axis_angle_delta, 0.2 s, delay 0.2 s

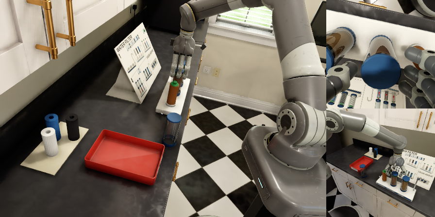R 318 -588 1084, 1 0 -100, 11 99 0, 72, tips 0 -48 176, 30 44 178, 0 47 178, -30 42 178. Camera 518 470 1640, -12 -79 -60, -99 4 14

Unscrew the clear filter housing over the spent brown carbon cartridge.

position: 0.0 0.0 0.0; rotation: 0.02 0.01 -1.00 23.0; gripper: 6.5; thumb: 0.0 0.2 0.0; index: 0.0 -0.1 0.0; middle: 0.0 -0.3 0.0; ring: 0.0 0.2 0.0
